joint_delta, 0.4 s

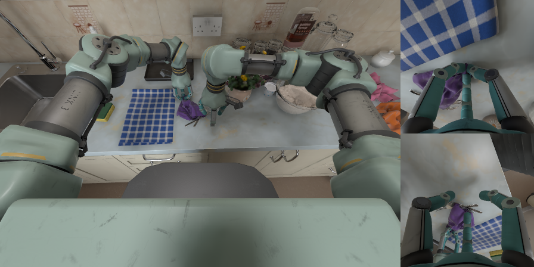R joints 83 21 -90 105 118 -109 1, 454 -50 1000, -1 0 -100, -46 89 0, 53, tips 0 -35 147, 30 17 147, -30 18 147. L joints 89 5 -123 48 -89 77 26, 631 84 925, 0 0 -100, 99 17 0, 3, tips 0 5 147, 8 -6 147, -10 -7 145. Torso joints 465. Base. Head 0 60. Camera 94 -1 1484, 50 0 -87, 0 -100 0

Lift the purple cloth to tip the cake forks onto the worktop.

R500500500499500500499501i500499500m500500500 L500499500496501503495543t500466473i461524458m534522467 B500500500
